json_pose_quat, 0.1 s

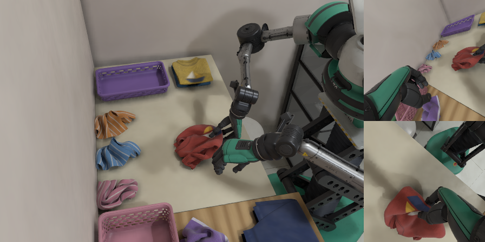R 494 -82 817, 80 -2 -60, -60 1 -80, 2, tips 17 36 126, 22 53 126, 4 54 126, -12 45 121, -28 49 110. L 542 206 1004, 11 -9 -99, -81 57 -14, 20, tips 15 -30 125, 21 -64 125, 4 -65 125, -13 -65 122, -28 -67 109. Base. Camera 795 781 1772, -14 -71 -69, -98 20 0
{"right": {"position": [0.494, -0.082, 0.817], "rotation": [0.311, -0.627, 0.639, -0.320], "gripper": 0.002, "thumb": [0.017, 0.036, 0.126], "index": [0.022, 0.053, 0.126], "middle": [0.004, 0.054, 0.126], "ring": [-0.012, 0.045, 0.121], "little": [-0.028, 0.049, 0.110]}, "left": {"position": [0.542, 0.206, 1.004], "rotation": [0.030, -0.461, 0.885, -0.064], "gripper": 0.020, "thumb": [0.015, -0.030, 0.125], "index": [0.021, -0.064, 0.125], "middle": [0.004, -0.065, 0.125], "ring": [-0.013, -0.065, 0.122], "little": [-0.028, -0.067, 0.109]}, "base": [0.000, 0.000, 0.000]}

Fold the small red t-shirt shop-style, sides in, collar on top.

{"right": {"position": [0.478, -0.082, 0.809], "rotation": [0.317, -0.624, 0.634, -0.329], "gripper": 0.000, "thumb": [0.018, 0.063, 0.116], "index": [0.020, 0.038, 0.121], "middle": [0.004, 0.047, 0.123], "little": [-0.028, 0.049, 0.109]}, "left": {"thumb": [0.015, -0.029, 0.124], "little": [-0.028, -0.068, 0.109]}}
